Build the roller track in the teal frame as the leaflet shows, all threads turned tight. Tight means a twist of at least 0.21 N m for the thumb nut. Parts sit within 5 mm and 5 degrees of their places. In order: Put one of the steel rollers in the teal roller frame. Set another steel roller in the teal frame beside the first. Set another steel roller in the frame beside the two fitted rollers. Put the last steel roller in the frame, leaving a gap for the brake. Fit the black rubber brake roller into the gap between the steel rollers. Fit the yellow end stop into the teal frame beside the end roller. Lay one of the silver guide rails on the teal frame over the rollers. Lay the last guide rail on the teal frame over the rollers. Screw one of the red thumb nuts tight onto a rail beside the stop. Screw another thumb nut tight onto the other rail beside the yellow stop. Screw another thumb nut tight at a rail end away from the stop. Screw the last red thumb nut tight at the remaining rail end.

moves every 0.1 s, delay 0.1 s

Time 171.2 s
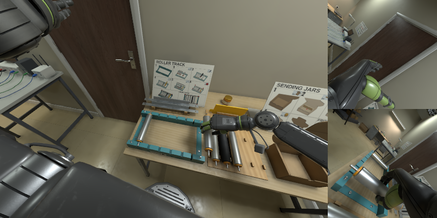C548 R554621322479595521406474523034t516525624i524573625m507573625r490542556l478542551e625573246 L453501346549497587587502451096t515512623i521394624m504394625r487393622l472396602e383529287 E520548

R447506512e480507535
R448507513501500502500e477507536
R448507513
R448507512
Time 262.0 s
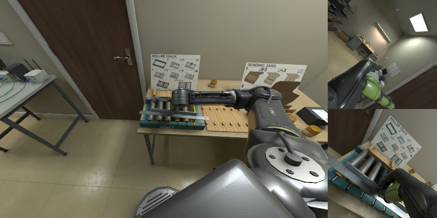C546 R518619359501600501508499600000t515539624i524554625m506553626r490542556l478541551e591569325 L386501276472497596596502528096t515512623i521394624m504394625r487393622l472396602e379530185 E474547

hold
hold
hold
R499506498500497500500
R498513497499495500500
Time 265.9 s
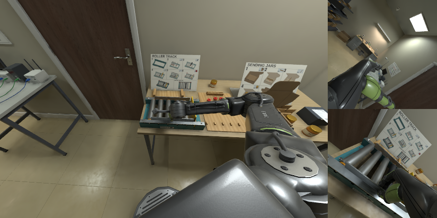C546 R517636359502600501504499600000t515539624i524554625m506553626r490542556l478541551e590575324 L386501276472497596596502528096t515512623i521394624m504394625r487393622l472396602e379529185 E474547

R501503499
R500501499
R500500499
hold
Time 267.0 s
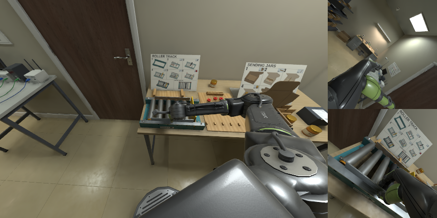C546 R517638359502600501504499600008t515534625i524557625m506558626r490542556l478541551e590575324 L386501276472497596596502528096t515512623i521394624m504394625r487393622l472396602e379530186 E474547

Rt500493500i501515500m500509500r500498506l500498505
R501500501i500514500r500499504l500499503
Ri499514501r500500503l500500502
Ri500513502r500500502l501500502
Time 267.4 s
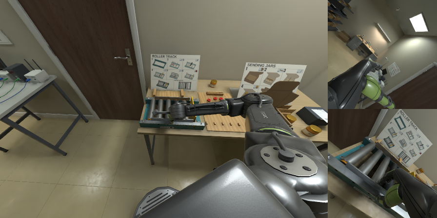C546 R517638359502600501504499600024t515527625i523566623m506567626r490540562l478539556e590575324 L386501276472497596596502528096t515512623i521394624m504394625r487393622l472396602e379530186 E474547

R500497501r500500502
R500490501i501507503r500500502
R500481501i501503502r500500502l500500502
R501473501i500493501r500500502
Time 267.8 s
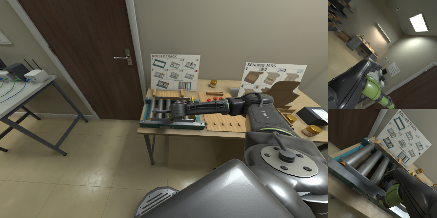C546 R517634359502600501504499600030t515527625i524577626m506567626r490540564l479539558e590574324 L386501276472497596596502528096t515512623i521394624m504394625r487393622l472396602e379529185 E474547

R506470507503500500500i500490500r500500502l500500502
R514472518508499501500i500492499
R520475527512497502500i500496499
R523479531514497503500
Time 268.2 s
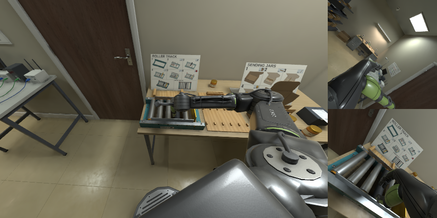C546 R522622366501599511502489599025t515527625i524567625m506567626r490540566l479539560e596569321 L386501276472497596596502528096t515512623i521394624m504394625r487393622l472396602e379529186 E474547

R523482531515497503500
R521484528514497502500e520489486
R518486524511498502500e515489489
R514488520509499502500
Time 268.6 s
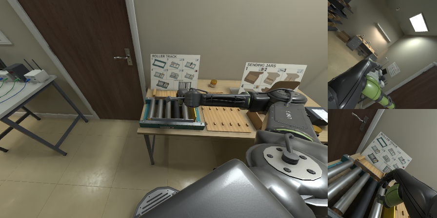C546 R531615379497595530499470595025t515527625i524566625m506567626r490540566l479539560e604564316 L386501276472497596596502528096t515512623i521394624m504394625r487393622l472396602e379530186 E474547

R509492513506499501500
R505496505503499501500
hold
hold
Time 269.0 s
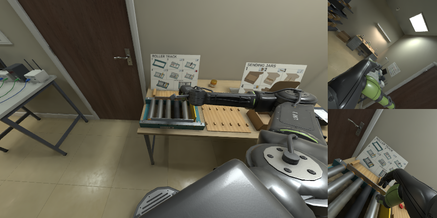C546 R533613383495594535498465594025t515527625i524566625m506567626r490540566l479539560e606563314 L386501276472497596596502528096t515512623i521394624m504394625r487393622l472396602e379530185 E474547

hold
B502499497
B509497487
B519494472
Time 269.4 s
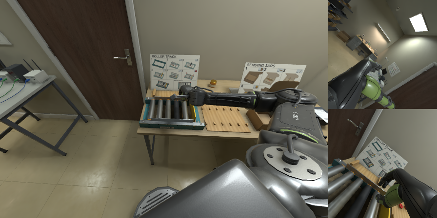C546 R533613383495593535498464593025t515527625i524566625m506567626r490540566l479539560e606564315 L386501276472496596596502528096t515512623i521394624m504394625r487393622l472396602e379530187 E474547

B528491457
B536487446
B542484437
R501501502500500500500 B546483430
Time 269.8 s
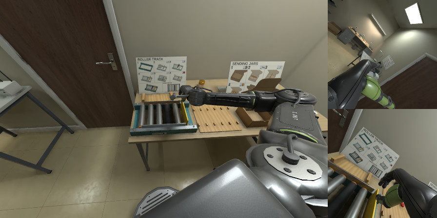C546 R533613383495593535498465594025t515527625i524566625m506567626r490540566l479539560e606564315 L386501277472497596596502528096t515512623i521394624m504394625r487393622l472396602e379529187 E474547

B548482427
B548482427
B546483430
B541485436
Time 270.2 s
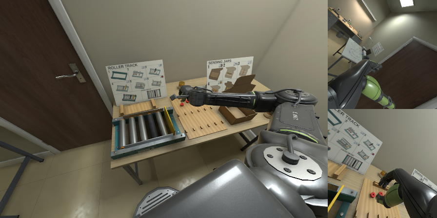C546 R533613383495593535498465594025t515527625i524566625m506567626r490540566l479539560e606564313 L386501276472497596596502528096t515512623i521394624m504394625r487393622l472396602e379530185 E474547

B535487446
B528490458
B519494471
B509497486
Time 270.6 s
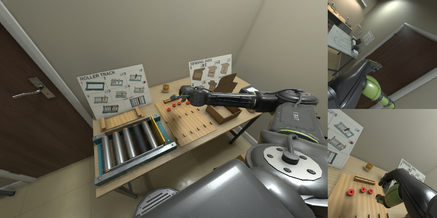C547 R534614382495594535498465594025t515527625i524566625m506567626r490540566l479539560e606563312 L387501276472497596596502528096t515512623i521394624m504394625r487393622l472396602e379530184 E474547

hold
hold
hold
hold
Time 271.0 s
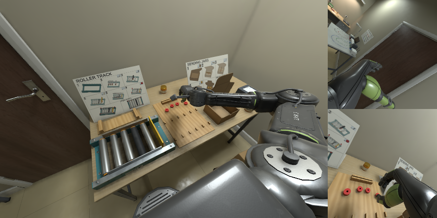C546 R533613383495593536498464593025t515527625i524566625m506567626r490540566l479539560e606564314 L386501276472496596596502528096t515512623i521394624m504394625r487393622l472396602e379530186 E474547

hold
hold
hold
hold
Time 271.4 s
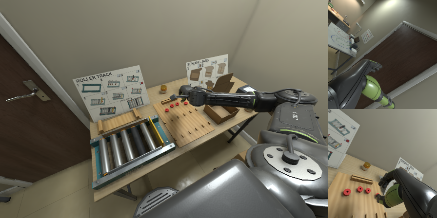C546 R533613383495593535498465594025t515527625i524566625m506567626r490540566l479539560e606564313 L386501276472497596596502528096t515512623i521394624m504394625r487393622l472396602e379530185 E474547

R505506506497499499500t500498500i500502500m500502500
R510514516494499499500t500491500i500509500m500509500
R514523526490498498500
R517528532488498497500
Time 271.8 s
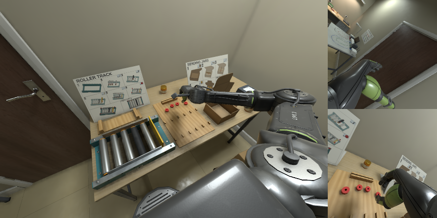C546 R537619389496596527496473596038t515520625i524573625m507574626r490540566l479539560e605564315 L386501276472497596596502528096t515512623i521394624m504394625r487393622l472396602e379530186 E474547

R519530535487498497500
R519529534488498498500
R516525529489498498500
R514520524491498498500
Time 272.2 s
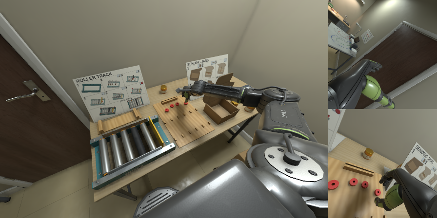C546 R545632402498600508492492599042t515518625i524575625m506576626r490540566l479539560e598567320 L386501276472497596596502528096t515512623i521394624m504394625r487393622l472396602e379530185 E474547

R510514517494498498500
R507510512496499499500
R504505506498500499500
R503501502
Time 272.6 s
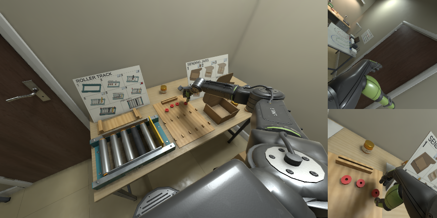C546 R548638408500600500490500600042t515518625i524575625m506576626r490540566l479539560e593568323 L386501276472497596596502528096t515512623i521394624m504394625r487393622l472396602e379530185 E474547

hold
R500499499500500500500
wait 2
R500507499
R501515498
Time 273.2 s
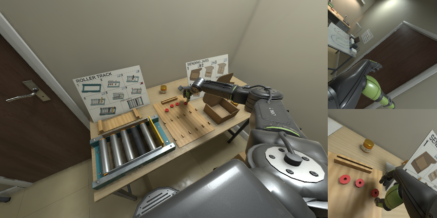C546 R548638408500600500490500600042t515518625i524575625m506576626r490540566l479539560e592569324 L386501276472497596596502528096t515512623i521394624m504394625r487393622l472396602e379530185 E474547

R501519498
R501517499
R500514499
R500510498
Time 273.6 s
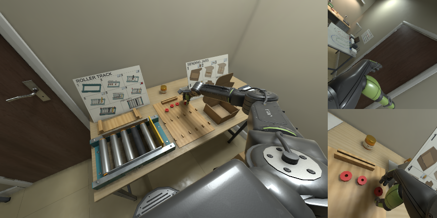C546 R548646408500600500490500600042t515518625i524575625m506576626r490540566l479539560e590572324 L386501276472497596596502528096t515512623i521394624m504394625r487393622l472396602e379530185 E474547

R500505499e498498501
R501501499e499498501
Re500499500
hold
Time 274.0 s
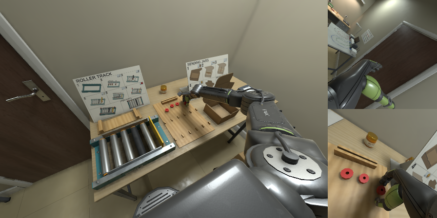C546 R549648408500600500490500600042t515518625i524575625m506576626r490540566l479539560e590572324 L386501276472497596596502528096t515512623i521394624m504394625r487393622l472396602e379530185 E474547

hold
R501498500t500506500i500495500m500494500
R501498501
Rt500506500i500495500m500494500
Rt500505500i500495500m500494500
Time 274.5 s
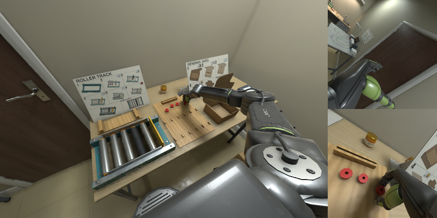C546 R549648408500600500491500600033t515523625i524571625m506571626r490540566l479539560e590572324 L386501276472497596596502528096t515512623i521394624m504394625r487393622l472396602e379530185 E474547

Rt500504500i500495500m500494500
Rt500504500i500495500m500494500
Rt500500499i500495500m500499499
Ri500495500
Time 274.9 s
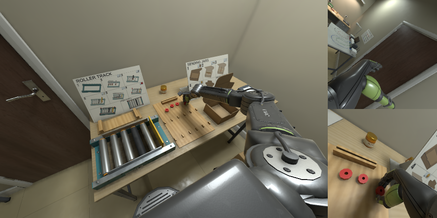C546 R549648408500600500490500600025t515526625i524565625m507566626r490540566l479539560e590572324 L386501276472497596596502528096t515512623i521394624m504394625r487393622l472396602e379530185 E474547

Ri500495500
Rt500508499i500498499m500496499r500500499
Rt501514497i499497498m500493498r500500497l501500498
Rt501511498i499498499m500495499
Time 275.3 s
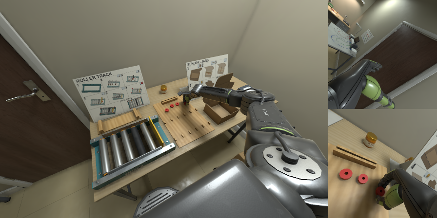C546 R549648408500600500490500600023t515526624i524563626m507565625r490540566l479539560e590572324 L386501276472497596596502528096t515512623i521394624m504394625r487393622l472396602e379530185 E474547

Rt501511498i499496499m499494498r500500497l501500497
Rt501511498i499495499m499493498r500500497l501500497
R500497499t501512497r500500497
R500491499r500500497l500500498
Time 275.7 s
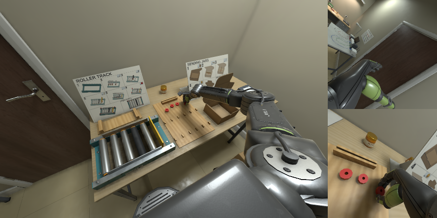C546 R549648408500600500490500600022t515527624i523564625m506565625r490540562l479539556e590572324 L386501276472497596596502528096t515512623i521394624m504394625r487393622l472396602e379530185 E474547

R499484499i499494498r500500497l500500498
R494479494502497500500m500493497l500500498
R486476488504493500500t501513497m500492497r500501498l500501498
R476478482506488500500
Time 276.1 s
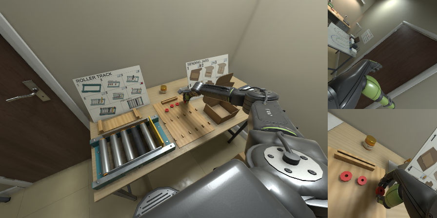C546 R547642407500600502487498599022t515527624i523563625m506565625r491540559l479539553e593569323 L386501276472497596596502528096t515512623i521394624m504394625r487393622l472396602e379530185 E474547

R469482477508485501500r499501498l500501499
R466485474508484501500t501514496r499501499l500501499
R465486474508483500500t501515496
R465486474509483500500m500492497r500502499l500501499
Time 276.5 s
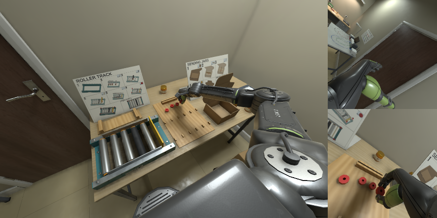C546 R533634398499599513466487593022t515527624i523563625m506565625r490541557l478541552e597568320 L386501276472497596596502528096t515512623i521394624m504394625r487393622l472396602e379530185 E474547

R465486474509483501500t501515496i499493498l500501499e502498499
R465486473507483501500t501516496m500491497
R464487473506482500500
R463490474503482499500
